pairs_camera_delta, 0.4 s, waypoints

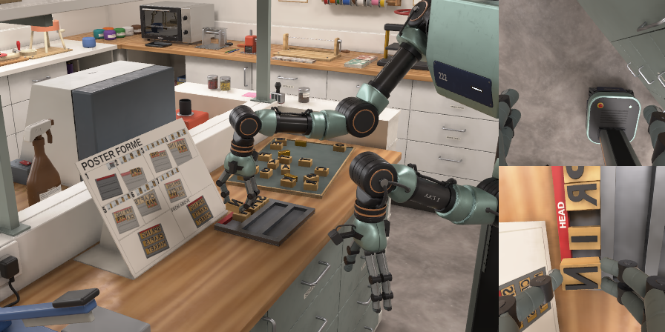R -37 98 1668, -11 91 41, 87 29 -41, 37, tips 0 -28 146, 12 26 147, -12 26 147. L 229 234 1216, 0 93 36, -29 -34 89, 126, tips 0 75 145, 12 -74 147, -12 -74 147. Base. Camera 760, 0 -93 -36

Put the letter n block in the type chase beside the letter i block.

R: position x=+0 y=+13 z=+5 rotation rx=-0.5 ry=+0.1 rz=+1.1 grip=-15 thumb thumb_x=+0 thumb_y=+11 thumb_z=-3 index index_x=+0 index_y=-8 index_z=-2 middle middle_x=+0 middle_y=-8 middle_z=-2 | L: position x=+0 y=+0 z=+0 | base forward=+0 left=+0 turn_left=+0.0
